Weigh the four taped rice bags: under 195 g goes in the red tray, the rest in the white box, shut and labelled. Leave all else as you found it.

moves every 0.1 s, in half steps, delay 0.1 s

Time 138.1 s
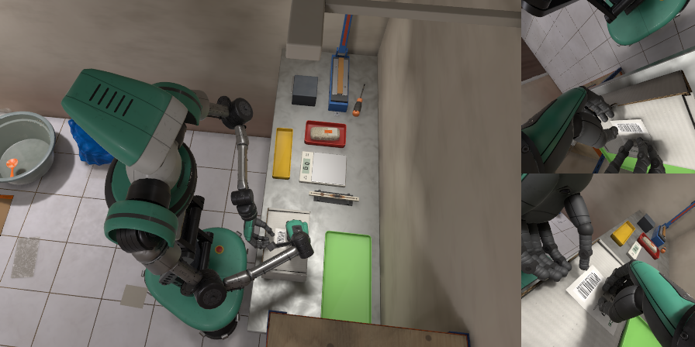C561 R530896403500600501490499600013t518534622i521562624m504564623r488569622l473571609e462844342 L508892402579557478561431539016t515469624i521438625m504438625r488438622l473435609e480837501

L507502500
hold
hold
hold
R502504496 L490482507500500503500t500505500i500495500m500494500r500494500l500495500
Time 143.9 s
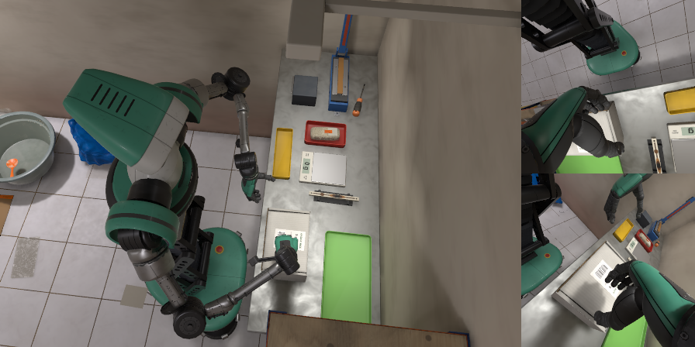C561 R520874379507599492496508600056t515512624i521582625m504582625r488583622l473585609e449839320 L504873444569571514566430527070t515496625i521411625m504411625r488410622l473408608e478820523

done
